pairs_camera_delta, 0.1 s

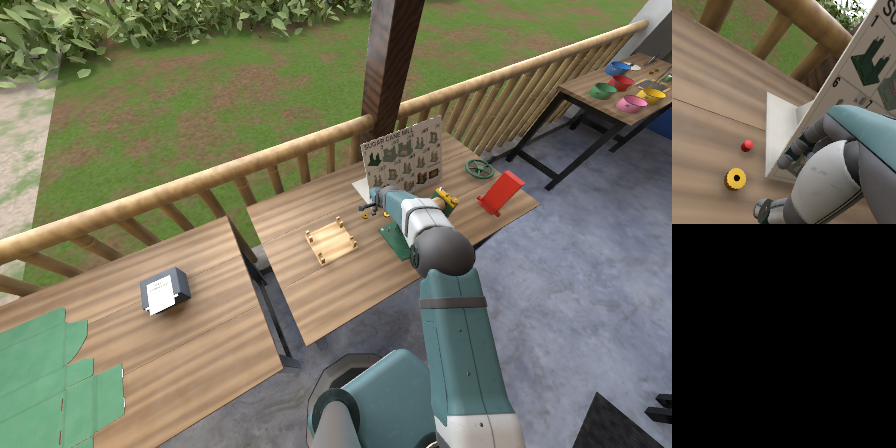R 151 -65 962, -1 54 84, -2 -84 54, 23, tips 15 20 124, 15 73 125, 6 43 74. Base. Head 60 57. Camera 1628, 0 -54 -84

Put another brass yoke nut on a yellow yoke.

position x=-9 y=+6 z=+7 rotation rx=+0.2 ry=-0.3 rz=-1.6 grip=-1 thumb thumb_x=+0 thumb_y=+0 thumb_z=+0 index index_x=+0 index_y=+0 index_z=+0 middle middle_x=+0 middle_y=+0 middle_z=-1 | head pan=-0.1 tilt=+0.0
